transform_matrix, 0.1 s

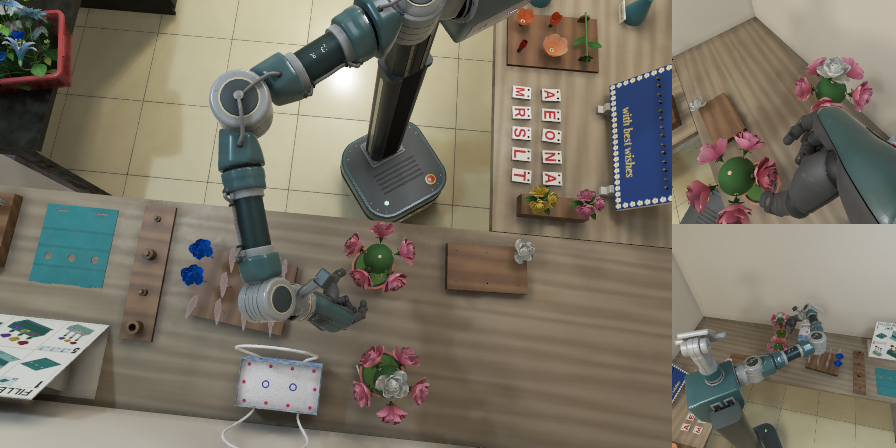R 421 -487 353, -29 60 -75, 95 11 -28, 41, tips 15 8 125, 15 85 125, 6 43 74, -10 40 66, -21 39 60. Base. Camera 467 -546 1238, -20 11 -97, 49 87 0
matrix: 0.084 0.952 -0.294 0.421 0.794 0.115 0.598 -0.487 0.603 -0.284 -0.746 0.353; gripper: 0.041; thumb: 0.015 0.008 0.125; index: 0.015 0.085 0.125; middle: 0.006 0.043 0.074; ring: -0.010 0.040 0.066; little: -0.021 0.039 0.060
base: 0.000 0.000 0.000

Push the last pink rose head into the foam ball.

matrix: 0.084 0.952 -0.294 0.421 0.794 0.114 0.597 -0.487 0.602 -0.284 -0.746 0.348; gripper: 0.040; thumb: 0.015 0.009 0.125; middle: 0.006 0.043 0.073
